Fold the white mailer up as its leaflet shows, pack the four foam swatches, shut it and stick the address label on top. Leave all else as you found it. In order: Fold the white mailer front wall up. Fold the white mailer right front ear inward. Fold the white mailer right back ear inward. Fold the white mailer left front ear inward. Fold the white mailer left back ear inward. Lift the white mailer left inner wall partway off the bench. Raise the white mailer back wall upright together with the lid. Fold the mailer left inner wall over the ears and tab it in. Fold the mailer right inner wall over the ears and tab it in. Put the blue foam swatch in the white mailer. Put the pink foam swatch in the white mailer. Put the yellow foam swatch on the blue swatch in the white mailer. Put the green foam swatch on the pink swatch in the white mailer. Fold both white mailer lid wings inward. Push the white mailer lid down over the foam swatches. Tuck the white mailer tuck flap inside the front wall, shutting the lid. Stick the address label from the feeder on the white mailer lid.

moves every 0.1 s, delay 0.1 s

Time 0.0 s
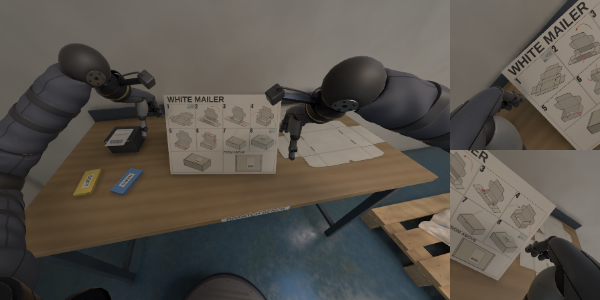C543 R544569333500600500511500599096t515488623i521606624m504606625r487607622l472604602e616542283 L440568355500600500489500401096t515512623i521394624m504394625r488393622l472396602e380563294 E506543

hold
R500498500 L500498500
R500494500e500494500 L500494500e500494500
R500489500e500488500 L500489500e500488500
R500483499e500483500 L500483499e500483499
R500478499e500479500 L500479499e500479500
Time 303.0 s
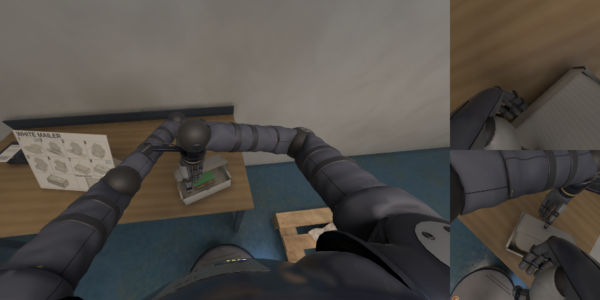C551 R470613304497586450468547582025t515526624i521567625m504567625r487567622l473570609e554584323 L460655355523569432521428434065t515493624i521413626m504413625r487413622l473412609e429593296 E488552

R505511504500495500500 Lt500499500
R501510503
R497509502500501500500
R494509500501505500500
R492509499502507501500
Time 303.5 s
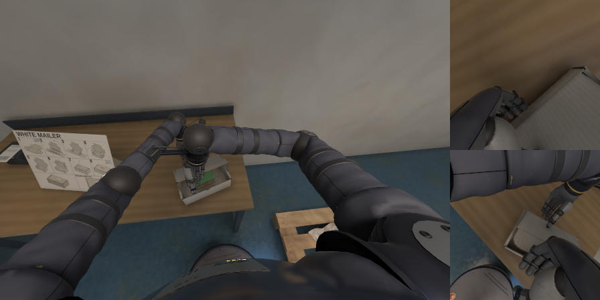C551 R470619305499586450466547582023t515526624i521567625m504563624r487567622l473570609e557587322 L460654355523569432522428434064t515492624i521413626m504413625r487413622l473412609e429593296 E488552

R491510499501507501500m500505501
R493510499501505501500m501506501
R497511498502503501500m501507502
R500512496502502501500m500508502 Lt501502500
R502512495502501501500m500509502
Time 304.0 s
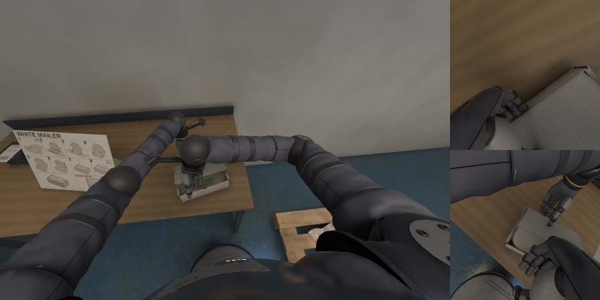C551 R468624303493588453472544586023t515526624i521567625m505563624r487567622l473570609e555590320 L460654355523569432521428434064t515492624i521413626m504413625r487413622l473412609e429593296 E488552

R502512496503500501500 Li499501500
R502513497504500501500m500510502
R501514497505500501500 Lm500501501
R501515498506500502500m499511502 Lt499500500
R501517499508501503500m499512503e506505497 Li500502500
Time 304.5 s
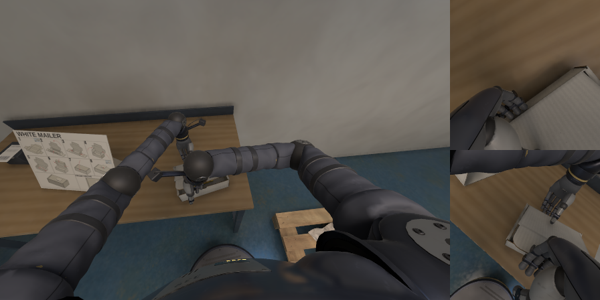C551 R468630301491592461471535589024t515526624i521567625m505563624r487567622l473570609e557593318 L460654356522570432522429433066t515493624i521412625m504411625r487413622l473411609e429593296 E488552

R502519500510501503500 Lm500503500
R501521502512500504500m499513503 Li500503499
R500521504512500504500m499514503 Li500505499m500505500
R499521506512501504500m499516503 Li500506500
R499521508513501504500m499517503 Lm501507501
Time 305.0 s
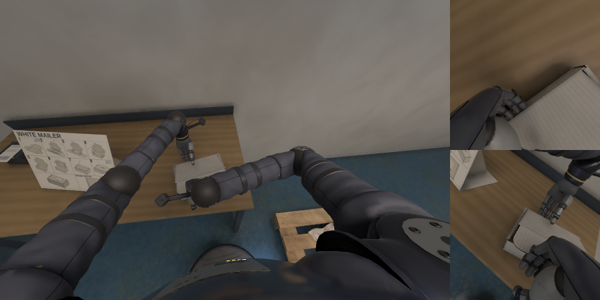C551 R468639300485597479469516594023t515526624i521567625m504562624r487566621l473570609e559597316 L459654356522571433522430432069t515493624i521410624m504409625r487412622l473411609e429593296 E488552

R499521510513500505500m499518503r500502500 Li500507501m501509501
R499520510513500505500m499518503 L501503495i500508501
R499519509514500505500m499513502e502507494 Li499507501m500508500
R497516511515501505500e500506495 Lt500499500
R496514513516501506500m499507501e500507494
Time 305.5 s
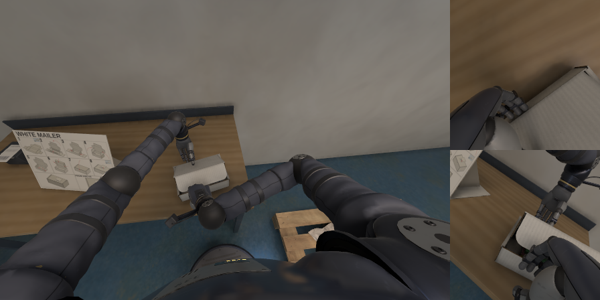C551 R467650304476597506469486594028t515526624i521567625m504573627r487568621l473570609e560603311 L460654356523570432522428434065t515495624i521415626m504414626r487413622l473411609e429592296 E488552

R496513513517500506500m499505501e500508493 Lt500497501
R496511515517500506500m499504500r500499500e499507494 Li500502500
R495510516517500506500m500503500e497506495 Lt500496501m499503499
R495508517516500506500m500502500e496505496 Lt500495500i500501499m499502499
R494506517515500506500m500502500e495504496 Li500500499m499501499
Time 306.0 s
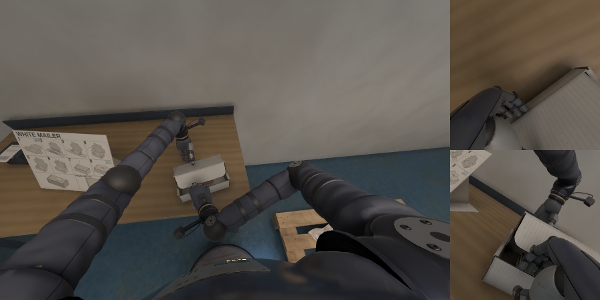C551 R465656312467588534472456585027t515526624i521567625m503571626r487567621l473570609e559607308 L460654355523569432521428434064t515496625i521416626m504417625r487413622l473411609e429592296 E488552

R495503513511500504500m500502500 Lt500494500m500500499
Rm500502501 Li500499500
Lt500494500m500499500
Rm501502501 Li501499500
Lt500493500i501499500m500498500
R500498502 L500503499503500501500i501498500m500498500
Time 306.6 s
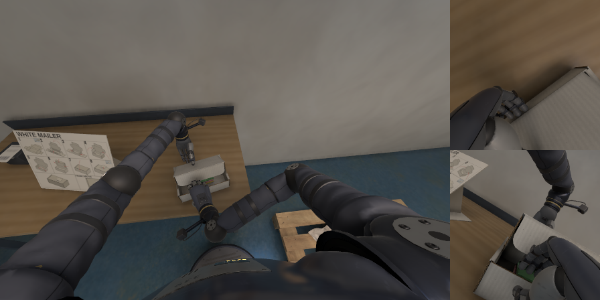C551 R464658315464583542473447581026t515526624i521567625m504568626r487567621l473570609e558608307 L460654355523569431521428434064t515495624i521415625m504415625r487413622l473411609e429592296 E488552

R502497503m500502500 L501504499508500503500i500499500
R502496503 L501505498511500504500
R501497502 L501505496511500504500t501491500l500499500
R501499501 L501505496510500504500
R501499500 L501506496510500504500m500500501
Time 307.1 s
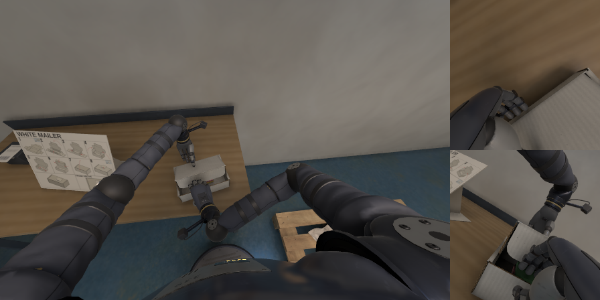C551 R465657316464583542473447581025t515526624i521567625m504566625r487567621l473570609e559607307 L460655355519579442524439425065t514494624i521414625m504414625r487413622l473411609e424597292 E488552

R500499499 L501506496510500504500t501491501e485510488
R500499498 L501506496510500503500r500501500l500501500
R501499497 L501507496510500503500t502490501
R502499496m500505502 L501508496510500504500t502492500i500501500
R505497494m500506502 L501508496510500504500t502495500i500502501m501501500
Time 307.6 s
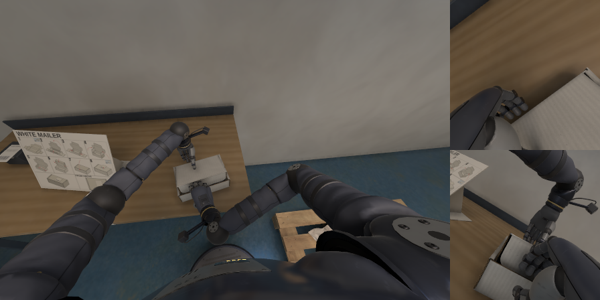C551 R466656313464583542473447581024t515526624i521567625m504565625r487567621l473570609e560608306 L461656354514590458527456415064t514493625i521414625m503414626r487414622l473412609e416602286 E488552

R509496490m500507502e505500499 L501508496510500504500t501493500i500505501m501502500
R517495488e511498499 L500506497510500504500t501494500i500504500m500503500
R525493489m500498499e520496500 L500505497510500504500t501499500i500499500m500501500r500501500l500501500
R531492494m500496499e527493501 L501505497510500503500t501497500i499500500r500507500l500507500
R534493500m500496499e531489502 L500505498509499503500t501495500i499501500m500501500
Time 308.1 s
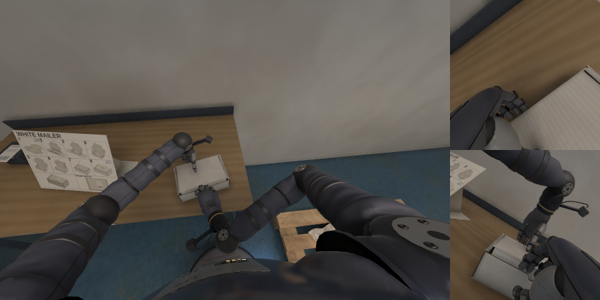C551 R476653308464583542474447581026t515526624i521567625m504569626r487567621l473570609e568607306 L461658353508596474529472408061t515492624i521416626m504416626r487416622l473414609e413606280 E488552

R526495503e524490502 L500505499507499502500r500499500l500498500
R512498502 L500506499
L500507500t501496500m500499500
L499506500t501497500m500501500r500500499l500507500
Lt501497500i500499500m500499500r500499500l500506500
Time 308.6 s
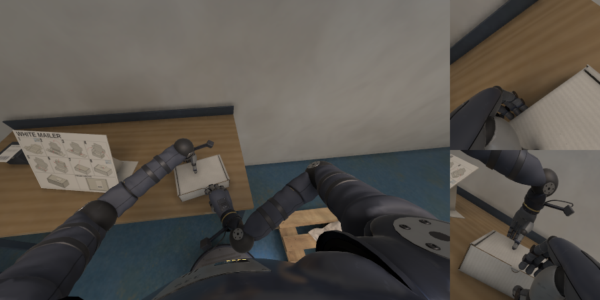C551 R483652308464583543474447581026t515526624i521567625m504567626r487567621l473570609e575604306 L461659353507598479530478407061t514493624i520417626m504416626r487415622l473414610e412607278 E488552

Lt501497500l500498500
Lr500499500
Lt501498500i501499500
hold
Li500499500
Ll499499499
Lt501497501
